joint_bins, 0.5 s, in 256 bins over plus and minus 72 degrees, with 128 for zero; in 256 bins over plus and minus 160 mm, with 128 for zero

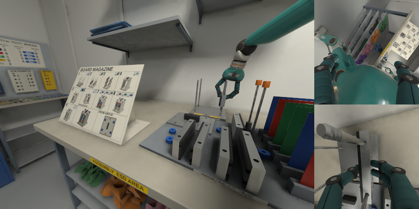R joints 63 118 -88 79 124 -52 136, 305 -730 116, 25 -10 -96, -95 -22 -22, 18, tips 0 -19 146, 12 15 145, -12 16 144. L joints -53 30 52 132 -60 87 -59, 94 362 85, 40 -71 -58, 61 -27 75, 126, tips 0 75 145, 12 -74 147, -12 -74 147. Torso joints 477. Base. Head -46 16. Camera 173 -67 228, 67 -69 -28, -72 -70 0

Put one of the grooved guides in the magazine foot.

123 121 121 126 133 141 125 5 128 128 128 128 128 128 128 128 128 128 128 128 128 128 128 128 255 128 128 128 128 128 128 128 128 128 128 128 128 128 128 128
